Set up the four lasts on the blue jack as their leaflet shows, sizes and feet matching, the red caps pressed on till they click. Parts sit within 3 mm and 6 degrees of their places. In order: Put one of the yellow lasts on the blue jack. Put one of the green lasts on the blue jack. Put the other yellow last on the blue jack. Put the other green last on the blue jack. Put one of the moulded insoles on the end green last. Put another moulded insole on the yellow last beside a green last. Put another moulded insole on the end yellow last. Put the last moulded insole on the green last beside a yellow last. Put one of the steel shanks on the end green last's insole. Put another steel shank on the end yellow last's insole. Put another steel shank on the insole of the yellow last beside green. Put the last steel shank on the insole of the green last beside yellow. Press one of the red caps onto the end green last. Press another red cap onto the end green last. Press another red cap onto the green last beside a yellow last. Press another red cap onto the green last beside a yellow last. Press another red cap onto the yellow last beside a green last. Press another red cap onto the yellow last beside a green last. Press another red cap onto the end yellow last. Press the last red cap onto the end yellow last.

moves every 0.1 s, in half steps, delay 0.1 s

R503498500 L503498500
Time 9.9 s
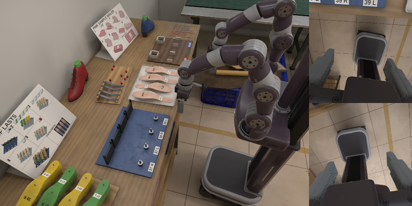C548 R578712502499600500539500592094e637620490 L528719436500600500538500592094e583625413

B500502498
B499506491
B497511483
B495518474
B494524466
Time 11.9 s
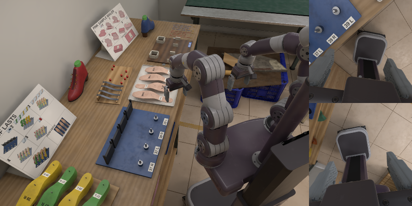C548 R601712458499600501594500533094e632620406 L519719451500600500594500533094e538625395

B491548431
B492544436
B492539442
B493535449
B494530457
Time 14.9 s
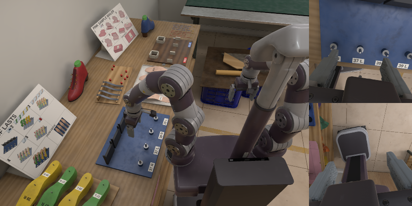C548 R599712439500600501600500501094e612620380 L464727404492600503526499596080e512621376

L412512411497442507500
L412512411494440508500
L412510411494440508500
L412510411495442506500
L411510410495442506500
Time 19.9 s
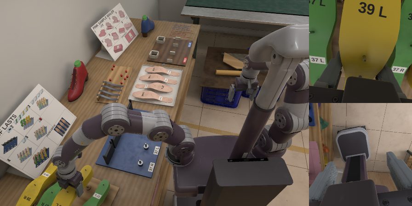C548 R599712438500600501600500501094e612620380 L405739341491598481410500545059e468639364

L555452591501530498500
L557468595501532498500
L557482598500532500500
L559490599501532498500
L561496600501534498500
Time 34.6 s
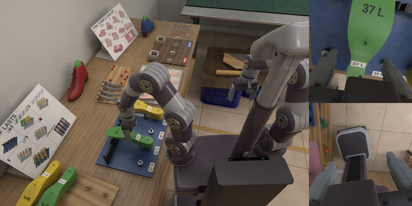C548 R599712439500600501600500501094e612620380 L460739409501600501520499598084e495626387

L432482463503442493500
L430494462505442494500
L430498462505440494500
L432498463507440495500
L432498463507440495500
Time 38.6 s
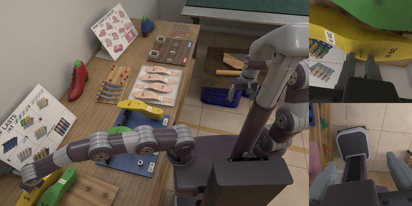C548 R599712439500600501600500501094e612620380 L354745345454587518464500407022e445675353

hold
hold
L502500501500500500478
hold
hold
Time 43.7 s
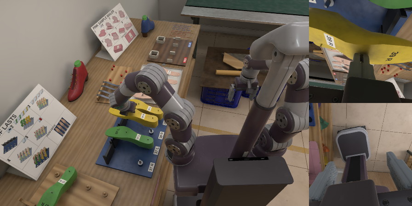C548 R599712439500600501600500501094e612620380 L460729438513587547404500527004e493627387

L504510495500504497500
L504514495500504497500
L503514497
L503512497501502498500
Re500502500 L503510497e485502509
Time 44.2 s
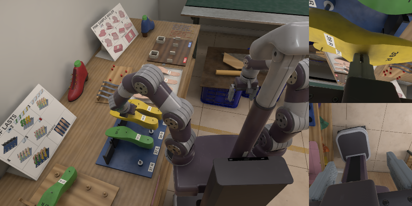C548 R599712439500600501600500501094e612620380 L460733438516587547404502529004e490629388

L503510497
L503512500
L503516500500500500500
L503518497
L503520497
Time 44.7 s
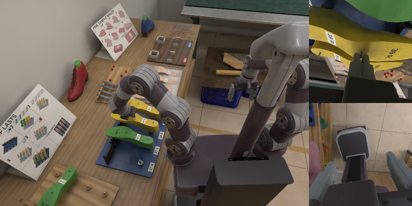C548 R599712439500600501600500501094e612620380 L460739438516587547405502530004e486632391

L501518498
L503508497
hold
L503508500
hold
L503510500497500500536
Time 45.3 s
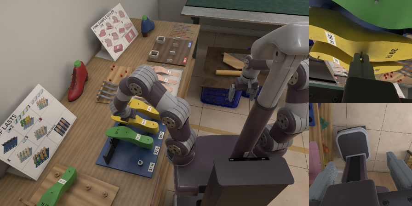C548 R599712439500600501600500501094e612620380 L460740438516587547405501530004e485633391

hold
hold
hold
L501496498
L501488498
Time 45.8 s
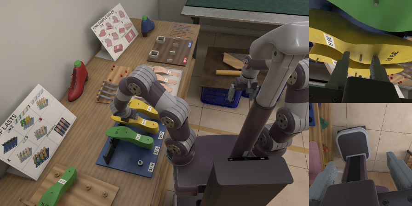C548 R599712439500600501600500501094e612620380 L460742438516587546405502530040e484633392

L500476497
L492464491500496500500
L484456482500492500500
L474462474500488500500
L467472471500486500500
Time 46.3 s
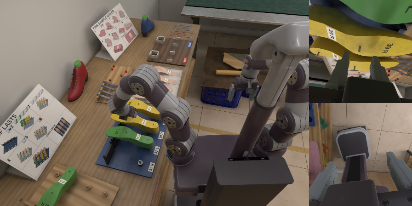C548 R599712439500600501600500501094e612620380 L457734435514587547403501526040e488629387

L470482473500488500500
L478490482500490500500
L489494491
hold
hold
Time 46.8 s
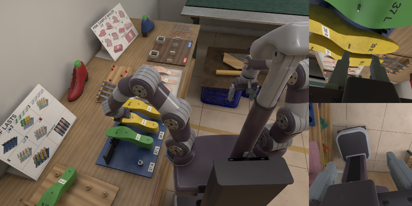C548 R599712439500600501600500501094e612620380 L451731430510587548402501517040e488628385

hold
B497501498
B488504491
B476509482
B464514474
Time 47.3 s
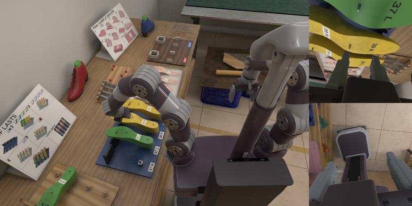C548 R600712434500600500600500498094e611620373 L452731430511587548402501520040e487628382

B455519467
B447522462
B443523458
B442524457
B444524458
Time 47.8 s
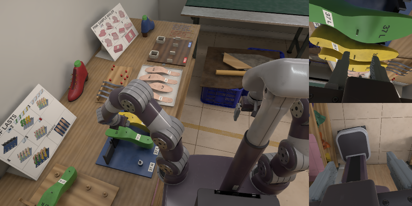C548 R598712399500600501599500484094e600620339 L451731416518587546406501534040e479628365

B448521462
B455518467
B465514474
B477509483
hold
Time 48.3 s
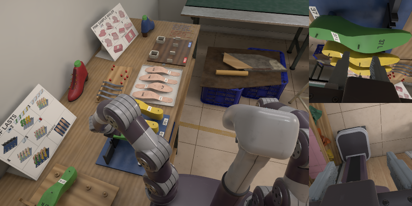C548 R593711374500600501597500474094e590620317 L449730407523587544410501544040e472628355

hold
hold
hold
hold
hold
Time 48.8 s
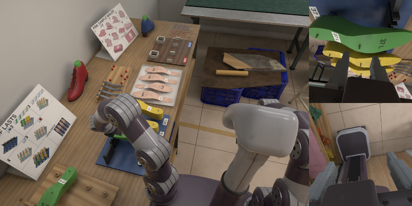C548 R593712375500600501596500473094e589620314 L449731408523587544410501544040e472628353

hold
hold
hold
hold
L489500488499500502540
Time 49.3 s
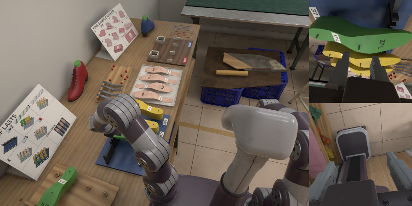C548 R593712374500600501596500473094e589620314 L449731407523587544410501544040e472628353

L475500477495500503500
L462500467492498504500
L451502458491498505500
L436504446487498507500
L423506433482496509500
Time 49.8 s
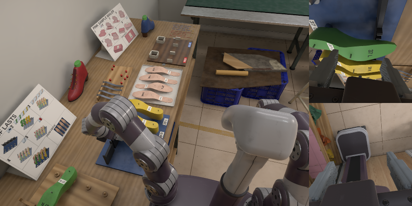C548 R593712374500600501596500473094e589620314 L440731399520590539410501543080e469628352

L411506423481496511500
L406506419480496509500
L404506418478496511500
L403506419478496511500
L403506419478496511500
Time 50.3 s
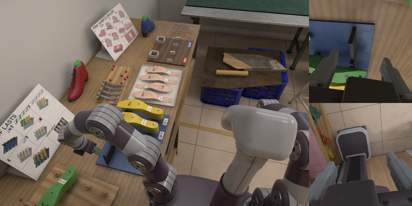C548 R593712374500600501596500473094e589620314 L416733378512596523408502540080e459631347

L406506419478496511500
L408504420480496512500
L414504425480496512500
L429502438484498510500
L445502453488498508500
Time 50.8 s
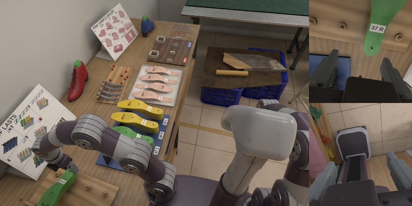C548 R593712374500600501596500473094e589620314 L391735358504600507407501537080e447638343

L459500465489498507500
L470500473491498505500
L483498486
hold
hold
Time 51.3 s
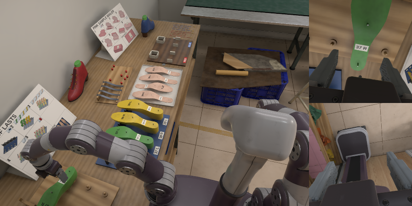C548 R593712374500600501596500473094e589620314 L383735350500600500407500536080e442642341

hold
L503498500
L501500498
L499510494
L496522489
L492542481
L490558477
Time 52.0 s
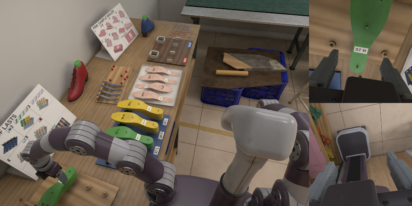C548 R593712374500600501596500473094e589620314 L382738349500600500407500536080e441643341

L491568482
L495568491
L499554494
L501534498
L503516500
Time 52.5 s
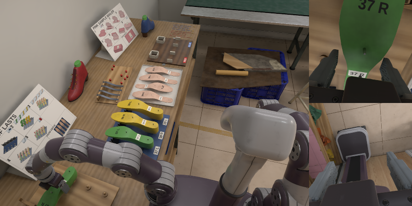C548 R593712374500600501596500473094e589620314 L380756345500600500407500536080e433653340

hold
hold
hold
L503498500500500500460
L503498500500500500460
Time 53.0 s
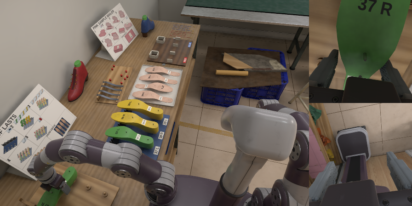C548 R593712374500600501596500473094e589620314 L380757345500600500407500536080e433654340

L503498500500500500460
L503498500500500500490
L503490500500500500490
L503478500500500500490
L502458501
L504438501
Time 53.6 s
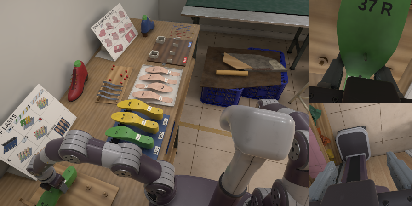C548 R593712374500600501596500473094e589620314 L380755345500600500407500536054e433653340

L522424510500510500500
L550428525500528500500
L574436536500540500500
L583440541500544500500
L586446543500546500500
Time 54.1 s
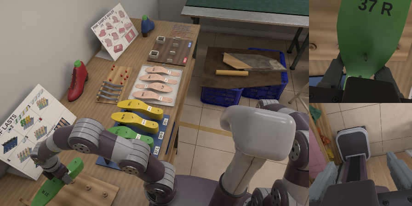C548 R593712374500600501596500473094e589620314 L394737352499600500419499559054e449637342

L589456546498548499500
L593470547500550497500
L596482547501552498500
L598492548501552498500
L596500549500552500500
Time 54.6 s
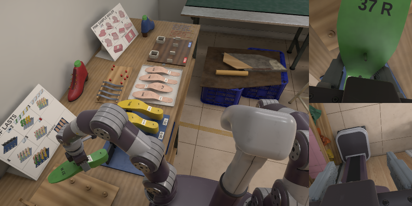C548 R593712374500600501596500473094e589620314 L415730364499600500450499587054e464628345

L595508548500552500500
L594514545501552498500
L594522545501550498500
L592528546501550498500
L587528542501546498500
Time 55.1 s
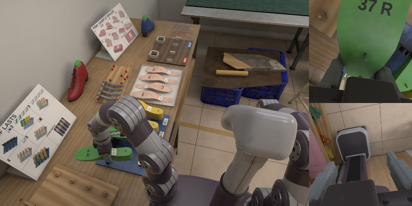C548 R593712374500600501596500473094e589620314 L440735377499600500496500600054e476625349

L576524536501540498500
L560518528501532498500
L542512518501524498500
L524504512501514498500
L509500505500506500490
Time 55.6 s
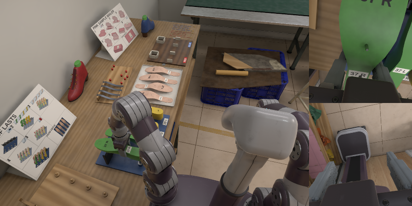C548 R593712374500600501596500473094e589620314 L455741386500600500526500597044e480626354

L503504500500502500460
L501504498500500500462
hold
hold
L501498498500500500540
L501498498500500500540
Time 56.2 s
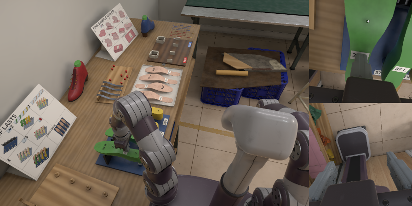C548 R593712374500600501596500473094e589620314 L456742386500600500527500596000e480627355

L501498498500500500540
L501498498500500500537
hold
hold
hold
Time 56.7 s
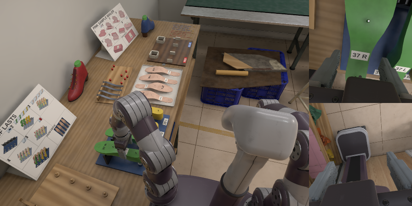C548 R593712374500600501596500473094e589620314 L456742386500600500527500596074e480626355

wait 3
L500500500
L497502500500500497500
L493504502498500493500
L486508502497500487500
L480514502497500485500
L479522504497498485500
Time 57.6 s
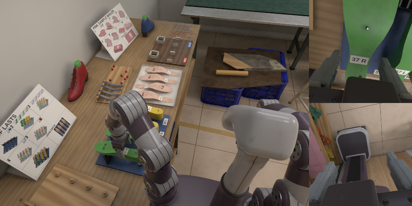C548 R593712374500600501596500473094e589620314 L453744386508600498527499596074e475629358

L479526504497498487500
L483526502498500493500
L492520501
L497512500
hold
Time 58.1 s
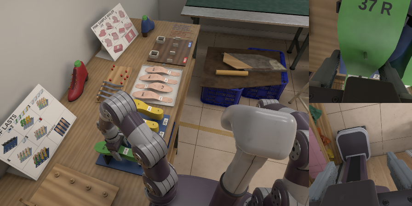C548 R593712374500600501596500473094e589620314 L449750387515599496527499596074e468634363

hold
L501498498500500500460
L501498498500500500460
L501498498502500501460
L501498498502500501490
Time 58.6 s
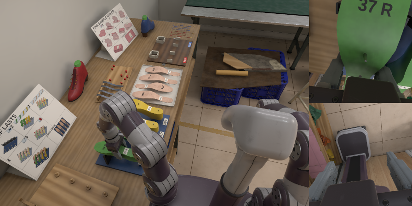C548 R593712374500600501596500473094e589620314 L449750387515599497527499596055e467634363

L501498498500500500490
L501498498500500500490
hold
L501490498
L501480498
L501464498
L505452497500500503500
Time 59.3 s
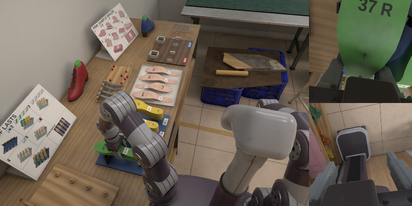C548 R593712374500600501596500473094e589620314 L449748387515599497527499596054e469633361

L517456495502500510500
L532472492503500518500
L535486492503500518500
L526492493503500513500
L513494497503500505500
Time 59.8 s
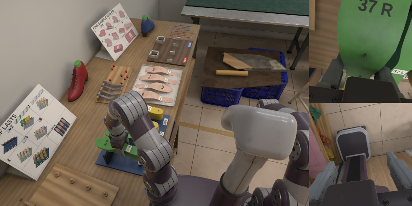C548 R593712374500600501596500473094e589620314 L455741386503600499527500596054e479627355

hold
L501494498
hold
hold
L498502499
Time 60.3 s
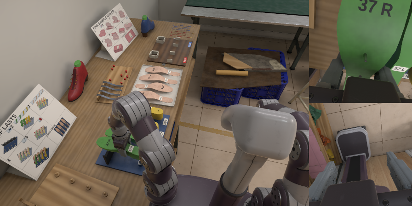C548 R593712374500600501596500473094e589620314 L456741386502600500526500596054e480626355

L496508499
L496512499
L496512499
L497512500
L500512500
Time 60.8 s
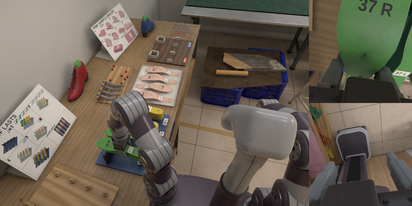C548 R593712374500600501596500473094e589620314 L454745386502600500527500596054e478628357

L501510498
L503510497
L503514497
L504516498
L504518498
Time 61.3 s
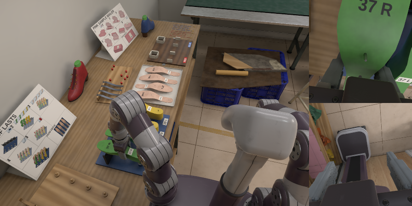C548 R593712374500600501596500473094e589620314 L454750386502600500526500596054e475631361

L505518497
L505510497
L504500498
hold
hold
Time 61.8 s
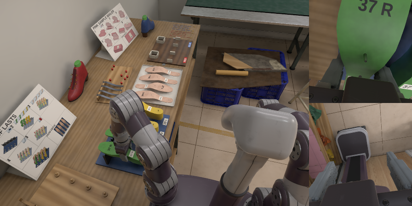C548 R593712374500600501596500473094e589620314 L455754386501600500526500596054e473633363

L501500498500500500525
hold
hold
hold
L501494498
L501482498
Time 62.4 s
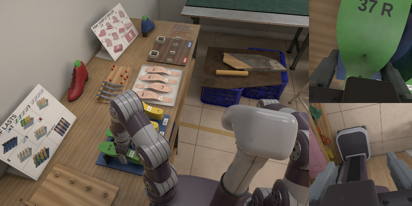C548 R593712374500600501596500473094e589620314 L455754386501600500526500596079e473633363

L501468498
L503450500
L515440504500502500500
L539436519500508503500
L565446534502512504500
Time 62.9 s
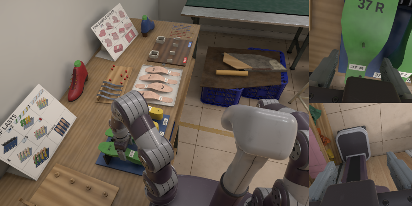C548 R593712374500600501596500473094e589620314 L456744387501600500527499596079e479628357

L586468549501516506500
L597486555501520506500
L597494555502520504500
L589496549503518503500
L574496539503514503500
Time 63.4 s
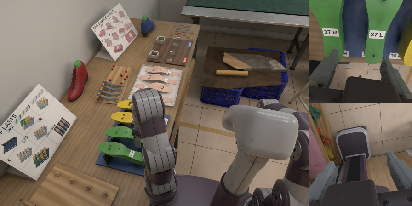C548 R593712374500600501596500473094e589620314 L480736401494600501542501591079e493625357

L557496531503512503500
L542496521503508500500
L527498514501506498500
hold
L504498501
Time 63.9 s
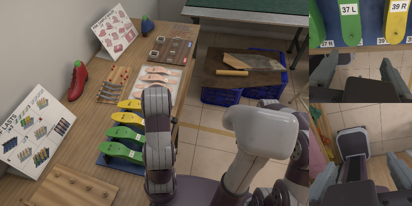C548 R593712374500600501596500473094e589620314 L491736407492600503549501587079e497626360

hold
hold
B501499501
B505497504
B510494509
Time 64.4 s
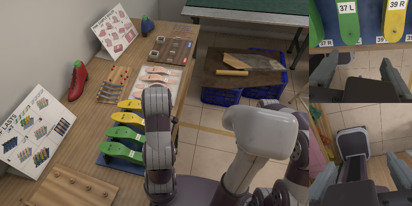C548 R593712374500600501596500473094e589620314 L491735407493600503550501587079e497626360

B517490514
B523486520
B529482525
B535479530
B541476534
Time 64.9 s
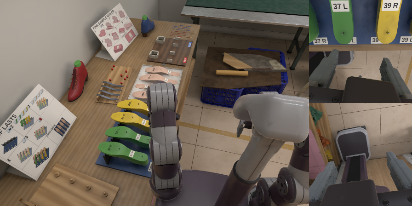C548 R597712385500600501598500479094e597620325 L494735412493600503545501589079e502626365

B545474538
B549471542
B553469545
B557467548
B560466550
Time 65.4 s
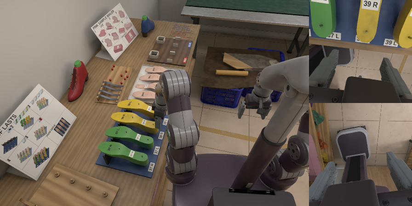C548 R605712414500600501600500494094e613620355 L498735425493600502531501595079e514626380

B562465552
B563464553
B563464553
B563464553
L498500499 B562465553
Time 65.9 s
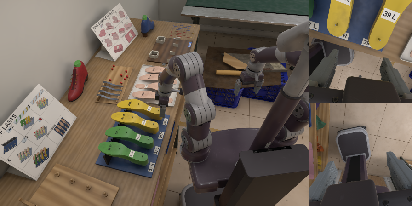C548 R608712457500600501599500515094e630620405 L502735446492600500510501599079e527626407

B561466552
B559466550
B556467547
B553470544
B549472541
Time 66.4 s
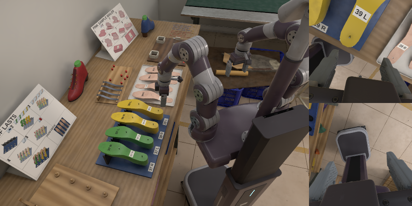C548 R604712495499600500594500533094e634620446 L501736464493600498491501600079e533626430

B544474538
B538477533
B533480528
B528483524
B522487519
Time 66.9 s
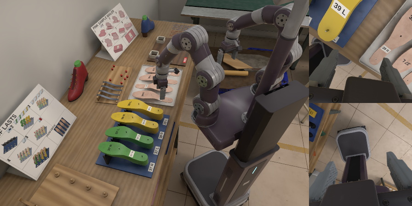C548 R596712519499600500589500545094e633620473 L499736475493600497479501598079e535626444

B516491513
B509494508
hold
hold
hold
